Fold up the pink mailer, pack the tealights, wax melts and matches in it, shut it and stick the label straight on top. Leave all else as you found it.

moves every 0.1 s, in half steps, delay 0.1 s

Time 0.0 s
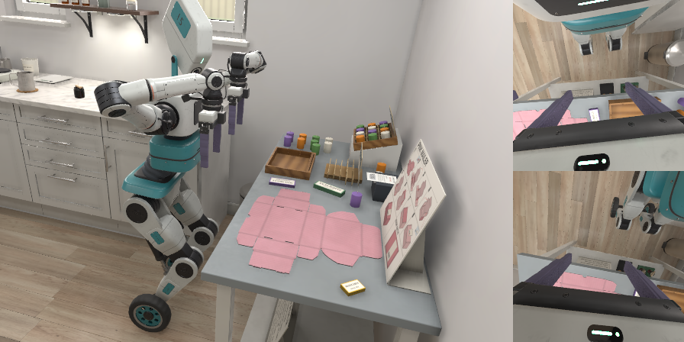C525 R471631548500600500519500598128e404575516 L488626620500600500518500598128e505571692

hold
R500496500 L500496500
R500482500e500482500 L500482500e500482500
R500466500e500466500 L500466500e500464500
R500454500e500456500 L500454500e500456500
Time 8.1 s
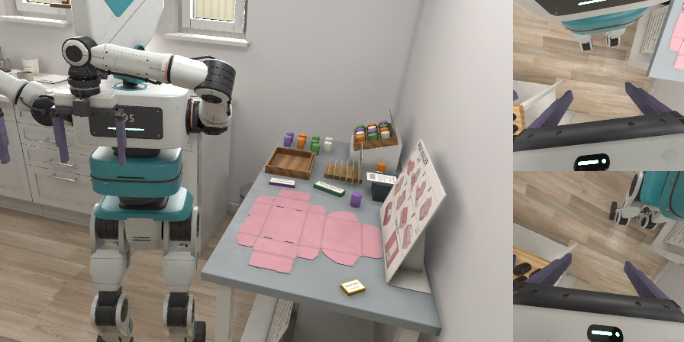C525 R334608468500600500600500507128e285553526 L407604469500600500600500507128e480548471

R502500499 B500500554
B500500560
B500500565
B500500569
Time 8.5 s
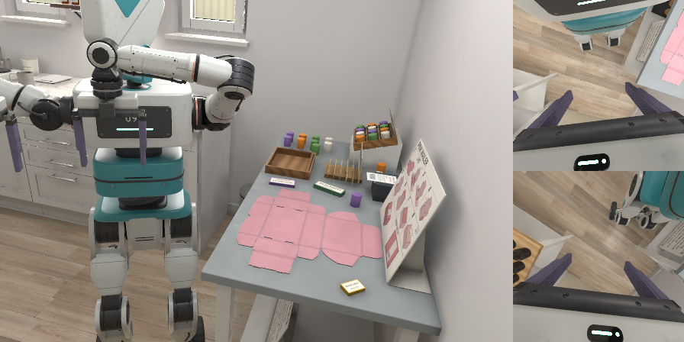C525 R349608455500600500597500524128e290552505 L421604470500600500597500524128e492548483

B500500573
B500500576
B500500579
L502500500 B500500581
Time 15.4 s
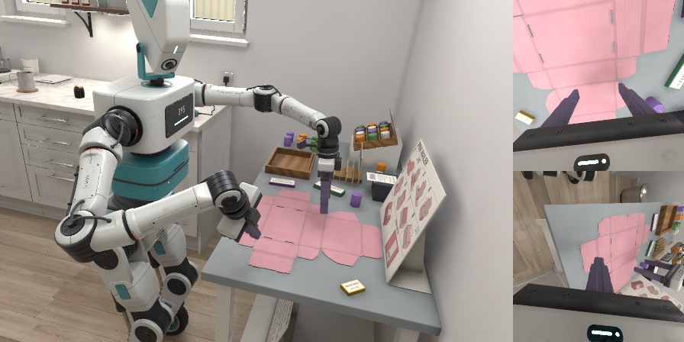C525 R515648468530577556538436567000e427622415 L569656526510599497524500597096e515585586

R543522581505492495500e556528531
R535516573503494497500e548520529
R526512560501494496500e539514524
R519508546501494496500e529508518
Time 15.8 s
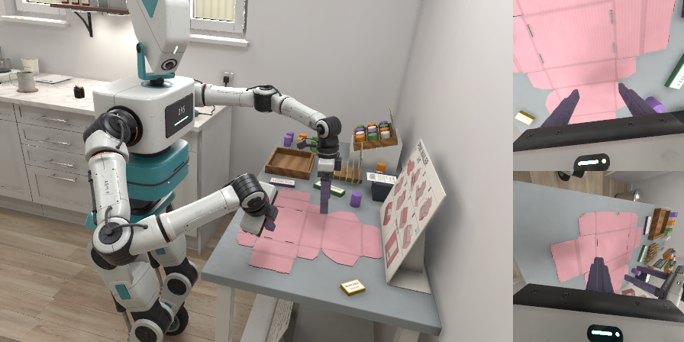C525 R523653484528575560533434567000e437626420 L569656526510599497524500597096e515585586

R511506530
R505502514
hold
hold
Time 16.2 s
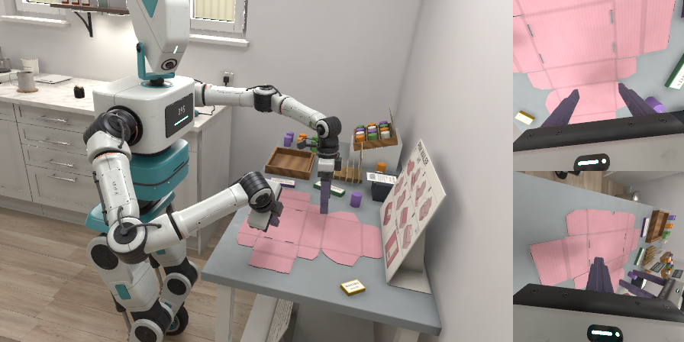C525 R526654491527574561531433568000e441627423 L569656526510599497524500597096e515585586

hold
hold
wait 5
R493544494 L495546495502502507500
R488586489 L493588488505502514500
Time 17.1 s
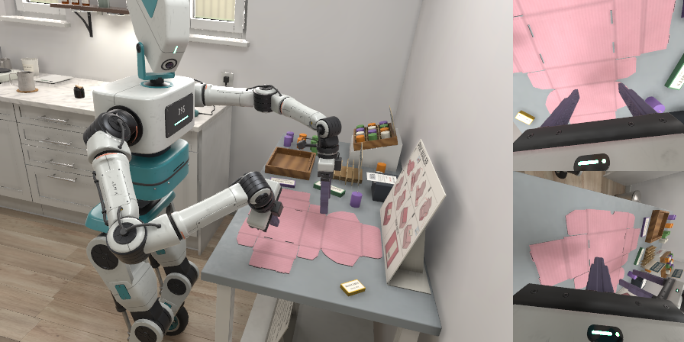C525 R526655491528574561530433568000e441627423 L569657526510599497524500597096e515585586

R490588489 L493590486504500516500
R495564495 L494564490501500511500
R498536500498500500500 L497536497500500506500
R496516499 L496514499501500504500
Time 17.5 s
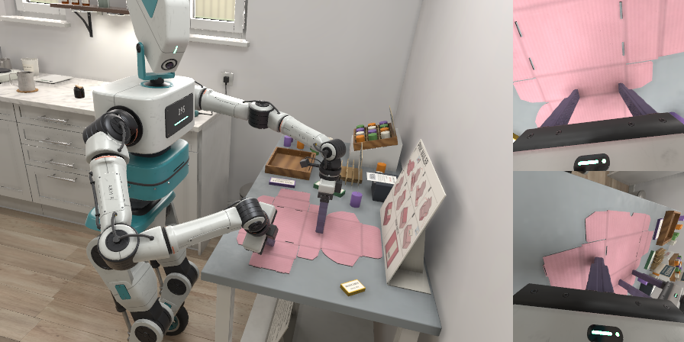C525 R524672489527574561531433567000e435632424 L568674523499600500525500597096e512596573

R479508495 L479510493503500505500
R455508489 L456510487502500507500
R442508483 L440510485502500507500
R442508483500498502500 L437510486502500509500
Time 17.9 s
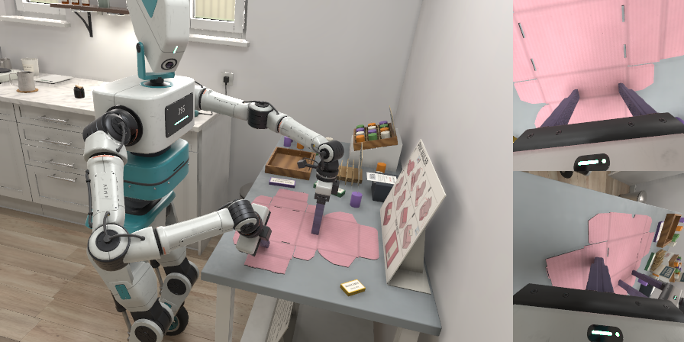C525 R518672488529574561530433568000e431632422 L562673522497600501524500597096e511596572

R444508484 L437510488503500511500
R442508483 L437512486503500511500
R442510483 L437512486503500511500
R446508486 L439512487503500511500
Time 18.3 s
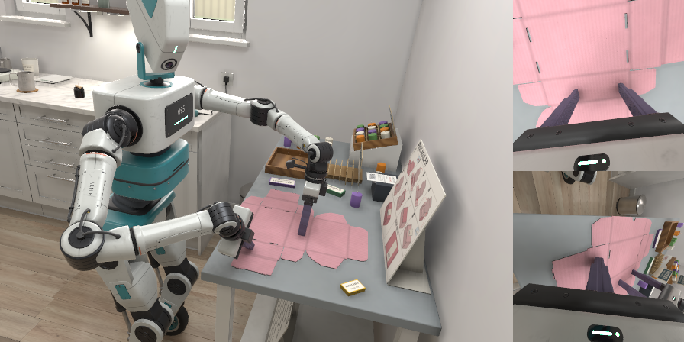C525 R506672484529573561529432567000e416626415 L550673518492600502524500597096e514595579

R463508491 L458512494
R482504499
R485476517501498502500 L494516507
R475448535507502498500 L501520513501502504500
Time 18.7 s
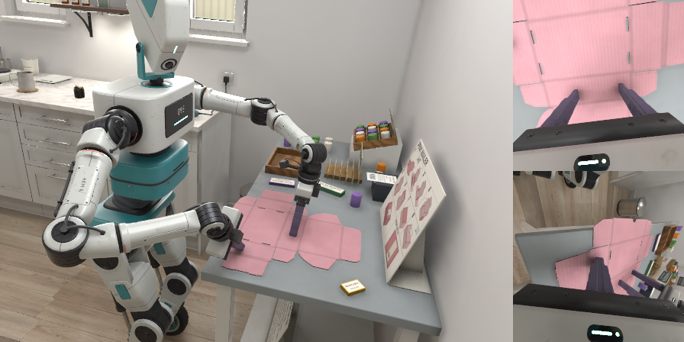C525 R501671483528574562530432567000e412623414 L545673517490599502524500597096e514595579

R453454548514506493500
R427482558519506490500 L501520513
R418494562521506489500
R418496564521506489500
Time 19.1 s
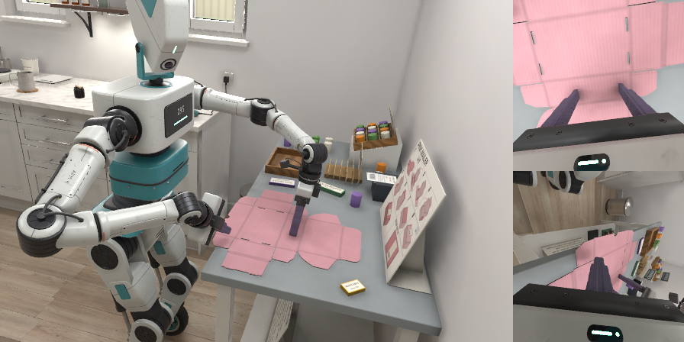C525 R486664496536563569527422556000e399610410 L545673517489599502524500597095e514595579

R433518561523508489500
R451544556524508487500
R478570544524508487500
R502580533521508489500e448622557
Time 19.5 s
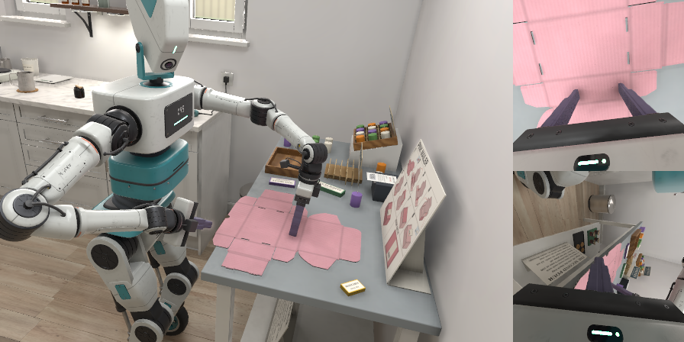C525 R474670507545548575523412542000e393606410 L545673518489599502524500597095e514595579

R512558519514504493500e450604559
R516526504505502495500e466562545
R519512499503502497500e476544537
R521510499504502499500e477548544
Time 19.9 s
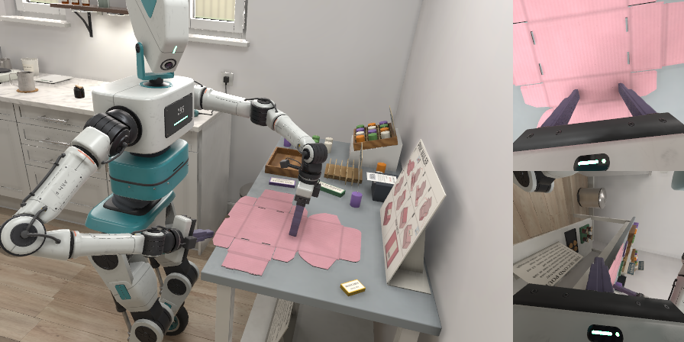C525 R477680510550538578519407533000e383627421 L545673518489599502524500597095e514595579

R521510499504502499500e474554553
R518510501503502497500e474556563 Le500502502
R518508501503500497500e473560580
R522506502505500495500e476578620
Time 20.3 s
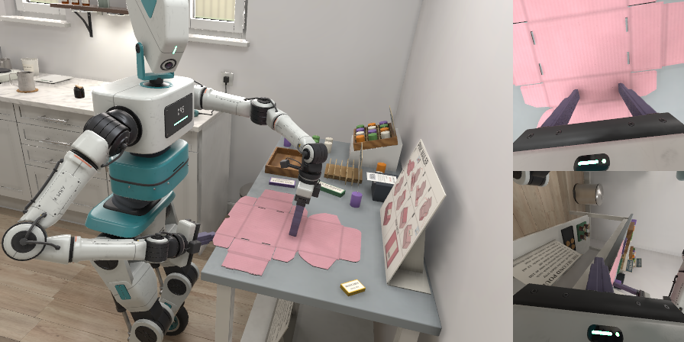C525 R480682510552534579518406529000e377639433 L545673518489599502524500597095e514595579

R520510501505502497500e480586660
R509514498501504502500e490558628
Re498522555
hold
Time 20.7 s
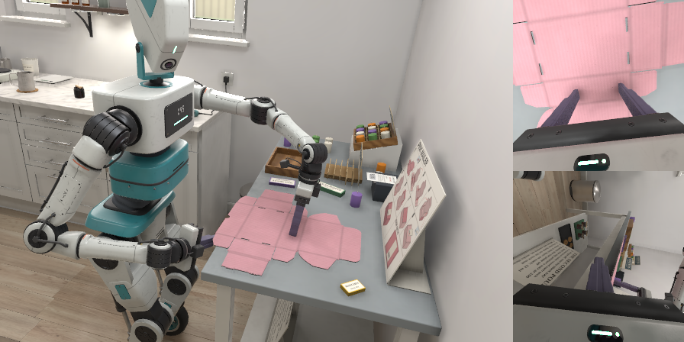C525 R483684510553531579517405526000e373654461 L545673518489599502524500597095e514594579

hold
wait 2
R504500501
R506500501
hold
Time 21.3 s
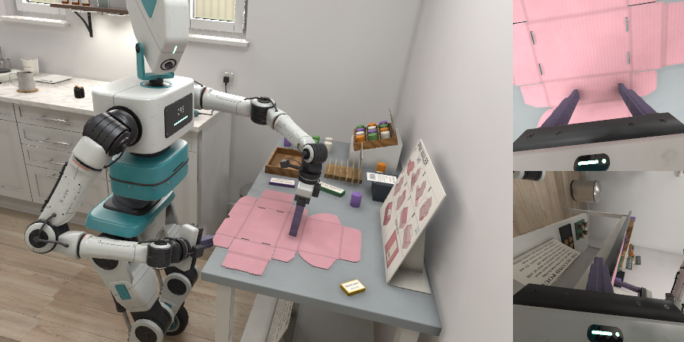C525 R483684510553532579517405526000e373655462 L545673518489599502524500597095e514594579

R502502500502500500500
hold
R502500500500500500500
hold
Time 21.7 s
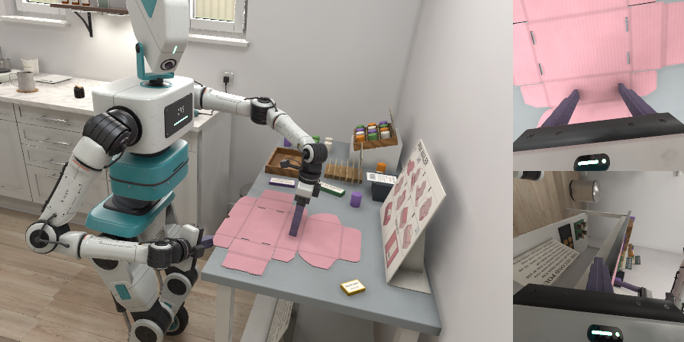C525 R484684510553531579517405526000e374655462 L545673518489599502524500597095e514594579

L501516511
L497514512
L484512514
L475514516
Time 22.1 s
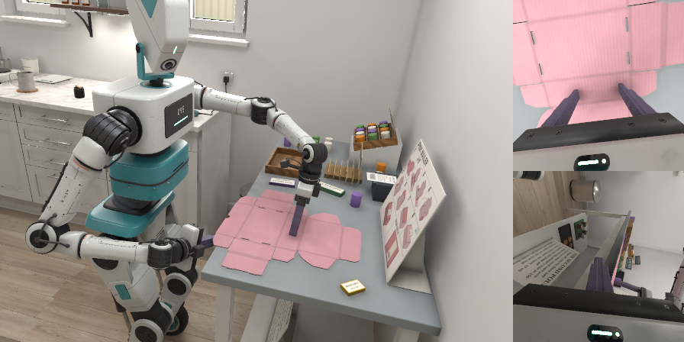C525 R484684510553531579517405526000e373655462 L545673518489599502524500597095e514594580

L479518511
L486520505
hold
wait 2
R504462509500498500500
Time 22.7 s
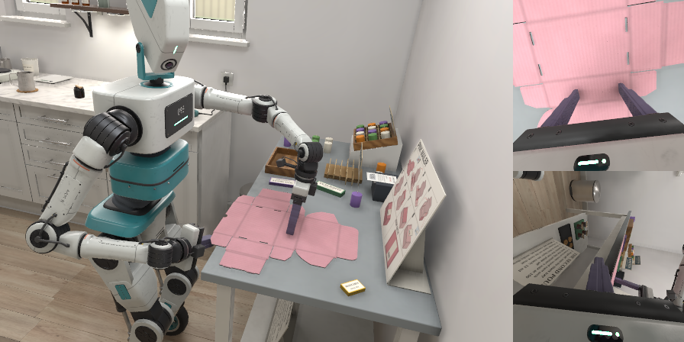C525 R484684510553531579517405526000e373655462 L543673519490599502524500597096e515593583

R507422520500496500500
R512408518500494500500
R516408508500492500500 L489520503
R523408500500490500500e558510459
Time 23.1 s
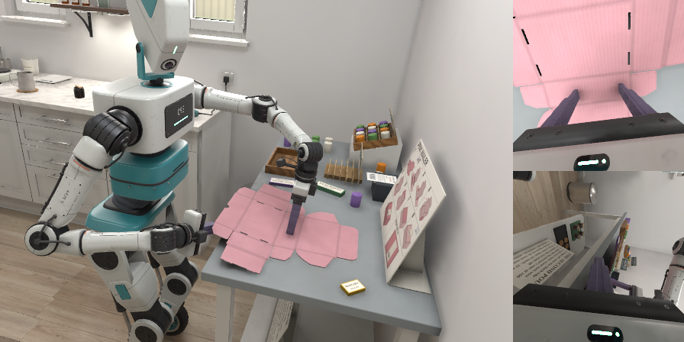C525 R485668513550531580516405527000e378655455 L543673519490599502524500597096e515593583

R531412493500490502500e575510457
R540416490498490501500
R546420489495492503500
R555428485493494504500
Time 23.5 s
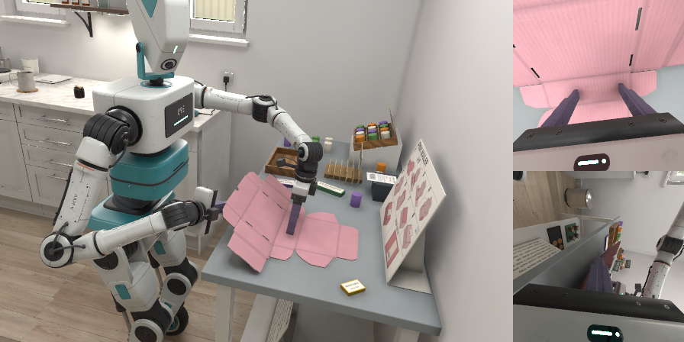C525 R491651512545533583516406529000e392656447 L543673519490600502524500597096e515593583

R563434481491494504500
R569442480491494504500
R573448481488496505500e617468476
R567460482488500505500e600468488
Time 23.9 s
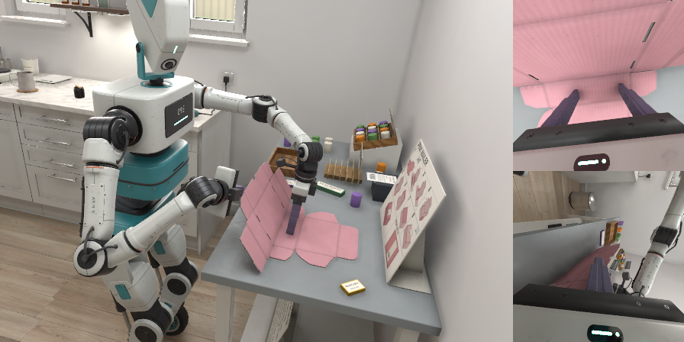C525 R506635508539542582518409538000e425650436 L543673519490600502524500597096e515593583

R549474486493502502500
R496502499502502499500
R447530515510502494500
R427550521512504493500
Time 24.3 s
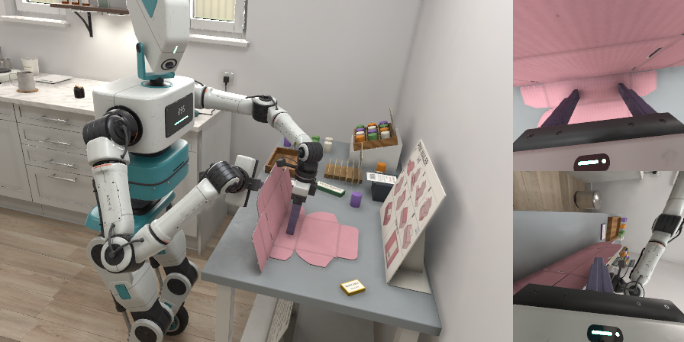C525 R510632507538544581519410540000e424650436 L543673519490599502524500597096e515593583

R429558519512504493500
R438566517512504495500e373528544
R444570517510506494500 L493514504
R451576514507506496500 L502484507499502498500
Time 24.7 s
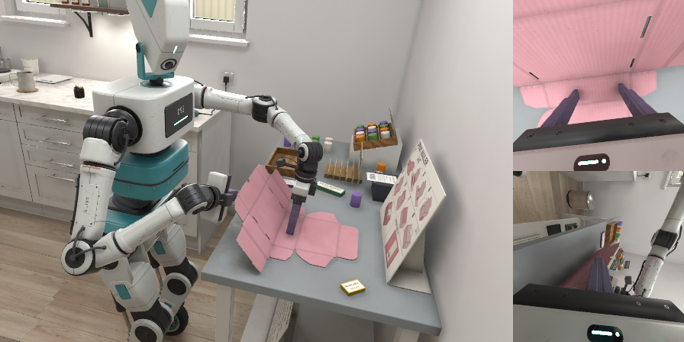C525 R495645511543534583515406531000e396656445 L543673519490599502524500597096e515593583

R458578512504506499500 L509452513497502489500
R471558509500506502500 L489440518496500483500
R486536505495506503500 L451458521496502483500
R496526501495506505500 L431492522494502482500
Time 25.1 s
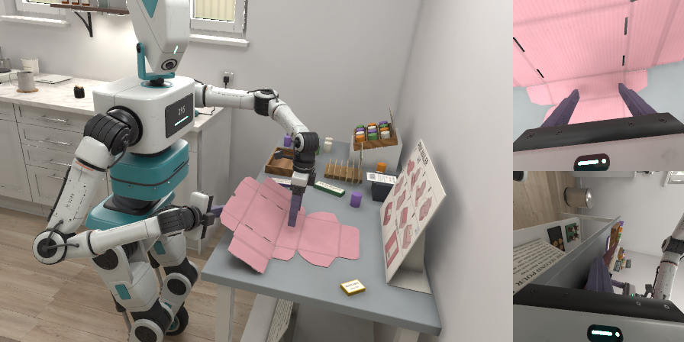C525 R487659513548532582516405528000e381655452 L541664522500600500525500597096e517585594

R496526501495506505500 L431518522494502482500
R496526501493506504500 L450542516496502484500
R496526501493506504500 L471556507497500489500
R498526501495506505500 L485550502498500493500
